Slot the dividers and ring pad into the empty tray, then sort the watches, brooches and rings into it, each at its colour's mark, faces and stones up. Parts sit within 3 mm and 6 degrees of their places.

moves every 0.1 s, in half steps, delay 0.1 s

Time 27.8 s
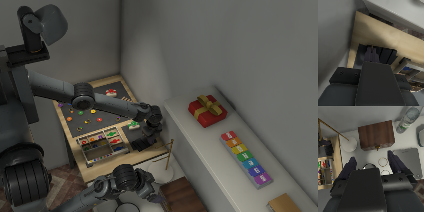C546 R522775403552581528547500412094e423783366 L520839506500600500420500439002e441745487

L494470499
L480472497500502500500
L462476496500504500500
L434482492500506500500
L413486491500506500500
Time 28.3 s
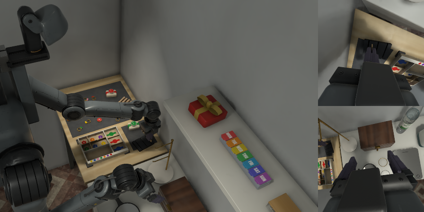C546 R522775403552581528547500412094e423783366 L514831505501600500419501441002e424764483

L394492490500506503500
L385496487500508503500
L382500486498508501500
L379502486500508500500
L380502488501508502500
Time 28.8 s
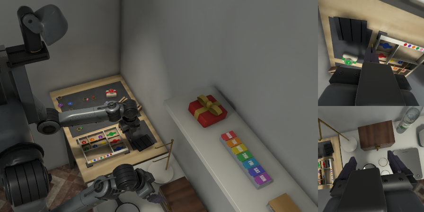C546 R522775403552581528547500412094e423783366 L488829502501600500416500446002e401778477

L386504488500508503500
L399506489498506501500
L416510491500506500500e421508475
L438516494500506500500e442502486
L460520497498506501500
